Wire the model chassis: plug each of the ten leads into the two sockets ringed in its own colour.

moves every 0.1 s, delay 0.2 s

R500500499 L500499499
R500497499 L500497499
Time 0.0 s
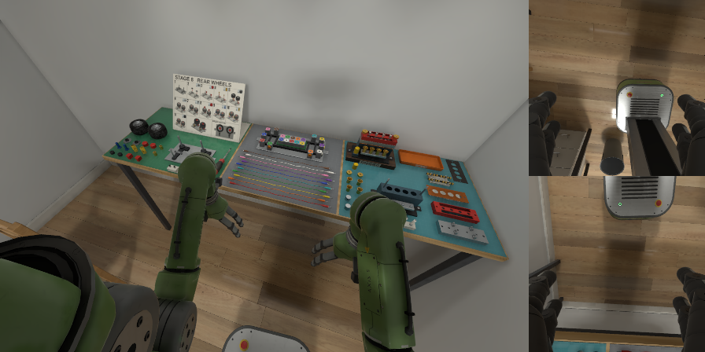C548 R557648303500600500402500521126t518426647i518574647m482574647r482426647e553613232 L464648333500600500598500479126t518574647i518426647m482426647r482574647e458613261

R500489499e500490500 L500490499e500491500
R500481499e500482500 L500481499e500483500
R500477499e500479500 L500476499e500478500
R500478499e500479500 L500478499e500478500
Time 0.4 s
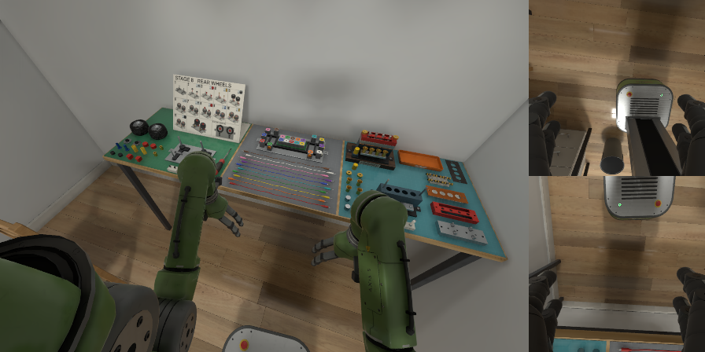C548 R557647303500600500402500521126t518426647i518574647m482574647r482426647e553612232 L465647333500600500598500480126t518574647i518426647m482426647r482574647e458612261

R500482499e500481500 L500482499e500481499
R500490499e500489499 L500490499e500489499
R500497499
hold
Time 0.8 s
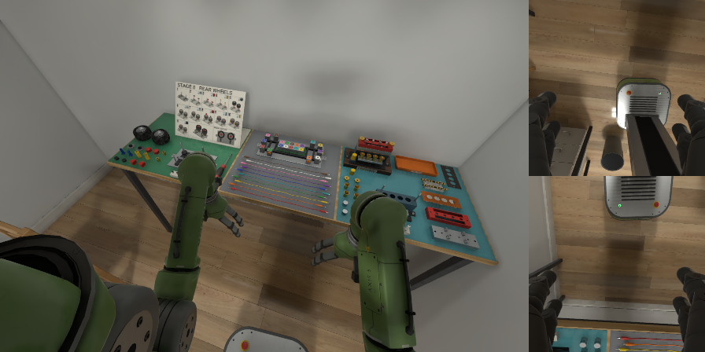C548 R557648303500600500402500521126t518426647i518574647m482574647r482426647e553613232 L465648333500600500598500479126t518574647i518426647m482426647r482574647e458612261

hold
hold
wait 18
R508500504t500504500i500496500m500496500r500504500 L499500502500504500500t500496500i500504500m500504500r500496500
R515500508t500509500i500491500m500491500r500509500 L499500505500508500500t500490500i500510500m500510500r500490500
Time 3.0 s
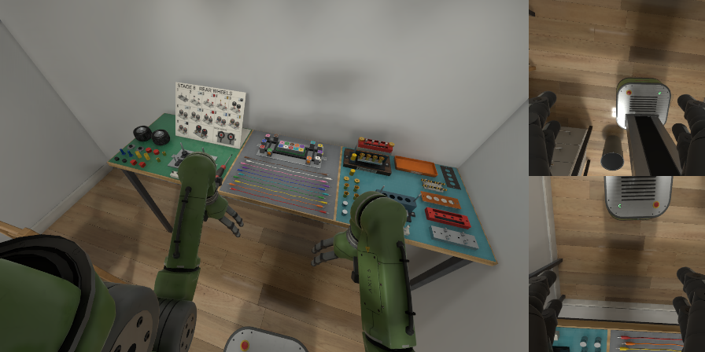C548 R557647303500600500402500521126t518426647i518574647m482574647r482426647e553613232 L465648333500600500598500479126t518574647i518426647m482426647r482574647e458612261

R512500506t500512500i500489500m500489500r500511500 L499500506500512500500t500488500i500512500m500512500r500488500
R504500502t500510500i500489500m500489500r500511500 L499500505500516500500t500490500i500511500m500511500r500489500
Rt500507500i500489500m500489500r500511500 L499500504500518500500t500493500i500511500m500511500r500489500
Rt500505500i500489500m500489500r500511500 L499500503501518500500t500495500i500511500m500511500r500489500
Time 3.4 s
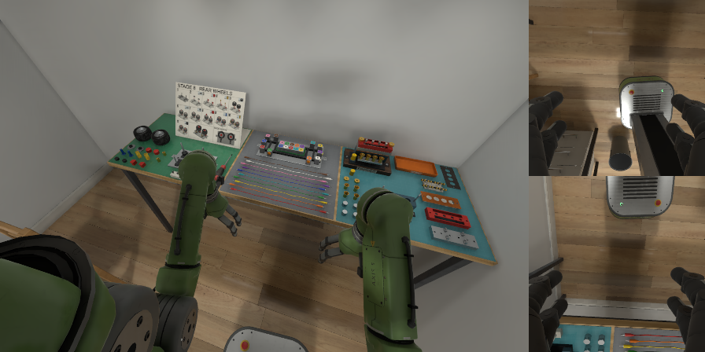C548 R561648306500600500402500521111t518437647i518563647m482563647r482437647e554612234 L464648335500600500594500466110t518563647i518437647m482437647r482563647e458613264

Rt500505500i500489500m500489500r500511500 L498500502501517500500t500495500i500511500m500511500r500489500
Rt500506500i500489500m500489500r500511500 L499500502500517500500t500494500i500511500m500511500r500489500
Rt500507500i500489496m500489496r500511496 L499499503500518500500t500493500i500511495m500511495r500489495
Rt500508499i500489491m500489491r500511491 L499500504500518500500t500492500i500511491m500511491r500489491
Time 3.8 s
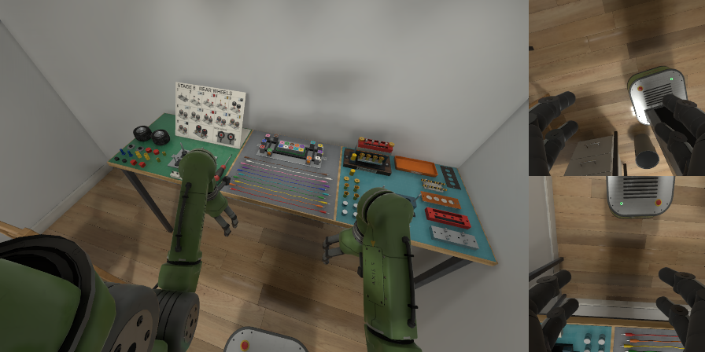C548 R561648306500600500402500521090t518444647i518550647m482550647r482450647e554613234 L464648337500600500582500442090t518556647i518450647m482450647r482550647e458614266

Rt500509500i500488486m500488486r500512486 L499500503500517500500t500491499i500512485m500512485r500488485
Rt500509496i500489487m500489487r500511487 L500500503500517500500t500491496i500511488m500511488r500489488
Rt500509492i500489492m500489492r500511492 L500500503500517500500t500491492i500511492m500511492r500489492
Rt500509489i500490497m500490497r500510497 L499500503500518500500t500491489i500511497m500511497r500489497
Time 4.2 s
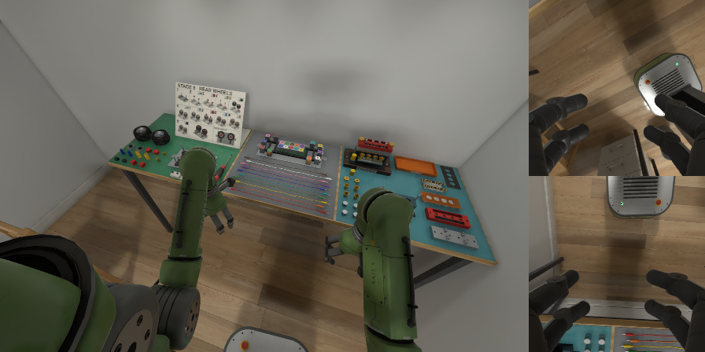C548 R561648306500600500402500521064t518454647i518535636m482535636r482465636e554613234 L463648338500600500563500423064t518545646i518466635m482466635r482534635e458614267

Rt500512487i500490499m500490499r500510499 L499499503501518500500t500488487i500511499m500511499r500489499
Rt500510491i500487499m500487499r500513499 L499499503501517500500t500490491i500512500m500512500r500488500
Rt500508496i500493500m500493500r500507500 L499500503500517500500t500492495i500505500m500505500r500495500
Rt500506499i500495500m500495500r500505500 L499500503500518500500t500494499i500505500m500505500r500495500
